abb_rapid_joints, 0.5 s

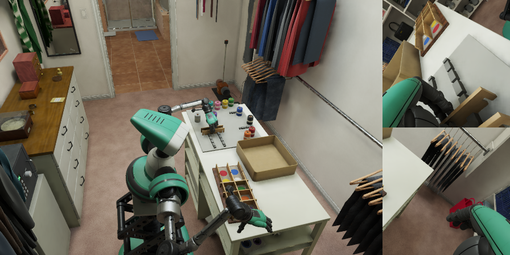R joints -61 77 117 108 97 -95 6, 378 -491 284, 0 0 -100, 100 0 0, 96, tips 15 -12 123, 21 106 124, 4 106 125, -13 107 122, -28 104 102. L joints 91 76 -78 65 129 -86 -108, 519 477 47, 24 -6 -97, 1 100 -5, 1, tips 15 -38 124, 23 -53 125, 6 -54 125, -10 -40 63, -21 -39 57. Torso joints 166. Base. Camera -29 -1063 1293, 19 78 -60, 97 -24 0
T_ROB_R: MoveAbsJ [-60.5,76.6,116.9,108.0,96.6,-95.0,6.1], vmax, fine, tool0;
T_ROB_R: g_MoveTo 96.0;
T_ROB_R: Set_thumb [14.9,-12.0,123.1];
T_ROB_R: Set_index [21.1,105.7,124.2];
T_ROB_R: Set_middle [3.9,106.3,125.3];
T_ROB_R: Set_ring [-12.6,106.7,121.6];
T_ROB_R: Set_little [-28.2,104.4,102.2];
T_ROB_L: MoveAbsJ [90.7,76.1,-77.6,64.9,129.3,-86.1,-108.2], vmax, fine, tool0;
T_ROB_L: g_MoveTo 0.7;
T_ROB_L: Set_thumb [15.0,-38.0,124.0];
T_ROB_L: Set_index [23.2,-53.5,125.3];
T_ROB_L: Set_middle [6.0,-53.9,124.9];
T_ROB_L: Set_ring [-9.9,-40.0,62.7];
T_ROB_L: Set_little [-20.9,-39.3,56.5];
Set_torso [166.4];
Set_base [0.0,0.0,0.0];

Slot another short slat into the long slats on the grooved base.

T_ROB_L: MoveAbsJ [96.7,76.8,-72.5,71.1,126.2,-91.3,-97.2], vmax, fine, tool0;
T_ROB_L: g_MoveTo 0.0;
T_ROB_L: Set_thumb [16.6,-50.9,119.6];
T_ROB_L: Set_index [21.7,-45.2,122.5];
T_ROB_L: Set_middle [6.1,-47.8,122.2];
T_ROB_L: Set_ring [-9.8,-40.6,57.5];
T_ROB_L: Set_little [-21.1,-40.4,52.7];
